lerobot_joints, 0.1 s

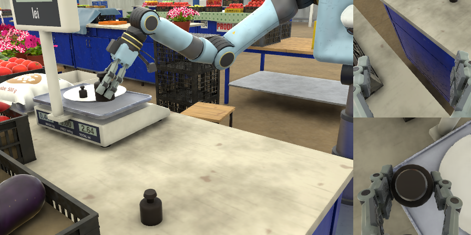R joints 45 29 73 14 -81 13, 672 -526 1014, 56 -25 -79, -41 -91 0, 52. L joints 21 29 111 54 -68 150, 592 256 1059, 74 -48 -47, -62 -76 -20, 104. Torso joints 466. Camera 1208 232 1262, -70 -62 -35, -66 75 -3
{"right_j1.pos": 45.1, "right_j2.pos": 29.2, "right_j3.pos": 73.1, "right_j4.pos": 14.3, "right_j5.pos": -81.5, "right_j6.pos": 13.3, "right_grip.pos": 50, "left_j1.pos": 21.0, "left_j2.pos": 29.0, "left_j3.pos": 111.1, "left_j4.pos": 54.2, "left_j5.pos": -67.7, "left_j6.pos": 149.6, "left_grip.pos": 100, "t1.pos": 466.1}

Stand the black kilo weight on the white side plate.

{"right_j1.pos": 43.1, "right_j2.pos": 35.6, "right_j3.pos": 75.3, "right_j4.pos": 18.0, "right_j5.pos": -82.5, "right_j6.pos": 16.2, "right_grip.pos": 41, "left_j1.pos": 20.8, "left_j2.pos": 29.2, "left_j3.pos": 111.2, "left_j4.pos": 54.2, "left_j5.pos": -67.5, "left_j6.pos": 149.8, "left_grip.pos": 100, "t1.pos": 466.3}
